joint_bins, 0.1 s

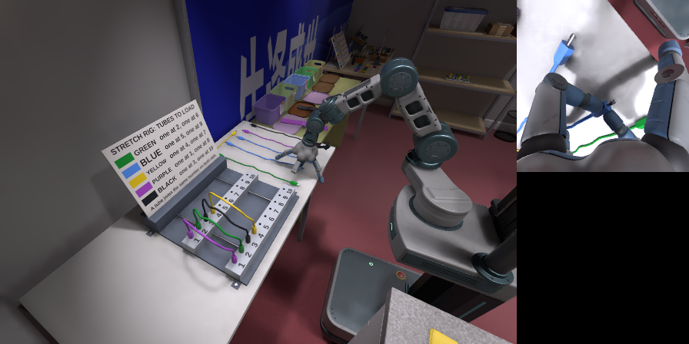R joints 67 -73 36 104 2 32 -78, 560 -117 811, 16 -2 -99, 12 99 0, 9, tips 0 -14 127, 114 0 146, 0 14 127, -112 0 148. Torso joints 559. Base. Camera 384 711 1515, 31 -69 -66, -91 -42 1

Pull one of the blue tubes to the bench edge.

133 120 121 141 129 121 130 9 128 128 128 126 128 129 128 128 128 130 128 129 128 128 128 128
